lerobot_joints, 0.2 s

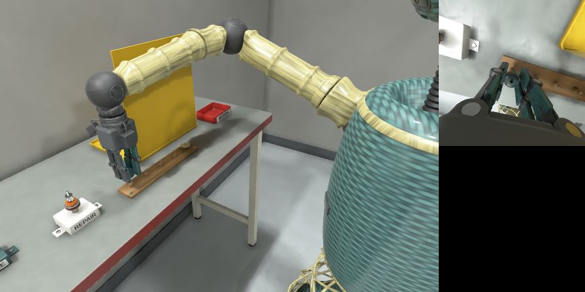R joints 116 26 74 98 112 83 -92, 725 13 68, 0 0 -100, -34 -94 0, 25. Torso joints 444. Base. Camera 334 537 502, 21 -83 -52, -98 -22 -4
{"j1.pos": 115.9, "j2.pos": 25.6, "j3.pos": 73.9, "j4.pos": 97.8, "j5.pos": 112.5, "j6.pos": 83.1, "j7.pos": -92.4, "grip.pos": 23, "t1.pos": 443.9, "forward.pos": 0.0, "left.pos": 0.0, "turn_left.pos": 0.0}

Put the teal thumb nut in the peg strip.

{"j1.pos": 115.7, "j2.pos": 25.7, "j3.pos": 73.6, "j4.pos": 98.1, "j5.pos": 112.2, "j6.pos": 82.7, "j7.pos": -92.2, "grip.pos": 11, "t1.pos": 444.0, "forward.pos": -0.2, "left.pos": 0.0, "turn_left.pos": 0.0}
